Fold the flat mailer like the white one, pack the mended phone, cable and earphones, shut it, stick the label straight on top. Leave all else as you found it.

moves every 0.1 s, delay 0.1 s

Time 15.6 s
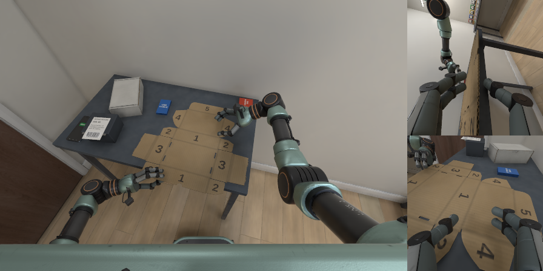C555 R518651373418558503496489599059t500461645i512537646m488538647e563611292 L458664319596509528495598483030t500524645i512477647m488476647e410623231 E500555

hold
L500499499
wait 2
Lt500497500i500504500m500504499
Lt500495500i500505500m500506499
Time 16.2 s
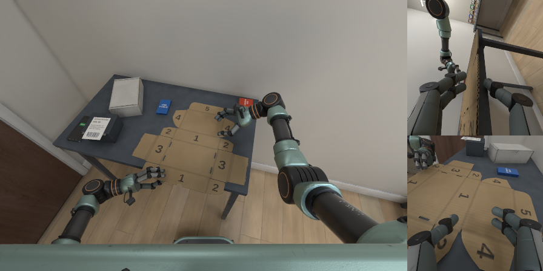C555 R518651373418558503496489599059t500461645i512537646m488538647e563611292 L459664319596509528495598483030t500524645i512477647m488477647e411624231 E500555

Li500505500m500506500
Lt500495500i500505500m500505500
Lt500495500i500505500m500505500
Lt500495500i500505500m500505500
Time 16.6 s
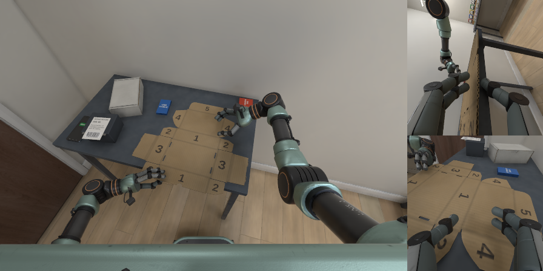C555 R518651373418558503496489599059t500461645i512537646m488538647e563611292 L459664319596509528495598483018t500518645i512483647m488483647e411624231 E500555

Lt500495500i500505500m500505500
Lt500495500i500505500m500505500
Lt500495500i500505500m500505500
Lt500495500i500505500m500505500
